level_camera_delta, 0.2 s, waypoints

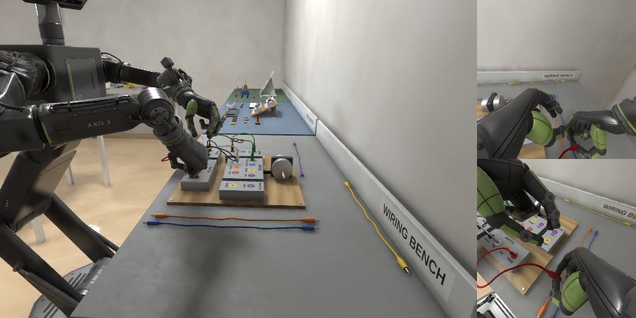R -137 283 710, -34 84 42, 94 27 21, 0, tips 18 35 106, 19 56 108, 7 45 63, -10 42 56, -22 42 51. L -97 191 757, 1 71 -70, -100 5 3, 23, tips 15 -28 124, 24 -66 125, 6 -66 125, -10 -40 66, -22 -39 60. Base. Camera 407, 0 33 94, 100 0 0

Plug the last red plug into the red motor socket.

R534462539522503518499t501509496i502491495m500500500r500501499l501499500 L502521511500499500501t500500500i500500500m500500500r500500499l500500499 B500500500
